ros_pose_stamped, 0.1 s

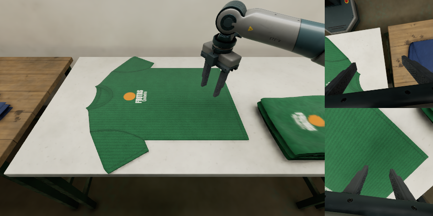R 617 -189 138, 0 0 -100, -85 -52 0, 60. L 450 524 304, 0 0 -100, 0 100 0, 128. Base. Head 0 48. Camera 133 1 559, 67 0 -75, 0 -100 0
right_pose: {position: {x: 0.6168, y: -0.1891, z: 0.1383}, orientation: {x: -0.873, y: 0.488, z: -0.002, w: 0.002}}
right_gripper: {position: 0.0602}
left_pose: {position: {x: 0.4501, y: 0.5239, z: 0.3037}, orientation: {x: 0.000, y: -1.000, z: 0.001, w: 0.001}}
left_gripper: {position: 0.1280}
base: {forward: 0.0000, left: 0.0000, turn_left: 0.000}
head: {pan: 0.001, tilt: 0.838}

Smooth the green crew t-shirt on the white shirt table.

right_pose: {position: {x: 0.5968, y: -0.2373, z: 0.1154}, orientation: {x: -0.817, y: 0.576, z: 0.000, w: 0.000}}
left_pose: {position: {x: 0.4502, y: 0.5240, z: 0.3036}, orientation: {x: 0.000, y: -1.000, z: 0.000, w: 0.001}}
base: {forward: 0.0000, left: -0.0001, turn_left: 0.001}
